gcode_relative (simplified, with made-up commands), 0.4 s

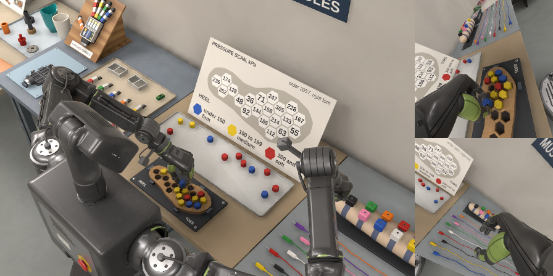R 423 -332 359, -18 3 -98, 98 -2 -18, 38, tips 15 21 124, 24 73 125, 6 73 125, -10 40 66, -21 39 59. L 404 162 50, -2 0 -100, -51 86 1, 7, tips 15 -31 124, 16 -62 126, 6 -44 69, -10 -41 62, -21 -40 55. Base. Camera -285 -708 1373, 48 51 -71, 70 -71 -4

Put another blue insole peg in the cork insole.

T1 G91 G1 X0.0 Y0.0 Z0.0 A0.0 B0.0 C0.0 S37.6
T2 G91 G1 X0.7 Y-0.1 Z-4.7 A0.0 B-0.4 C0.0 S0.0
T2 M100 (thumb) 1.3 1.0 0.7
T2 M100 (ring) 0.1 0.2 -1.0
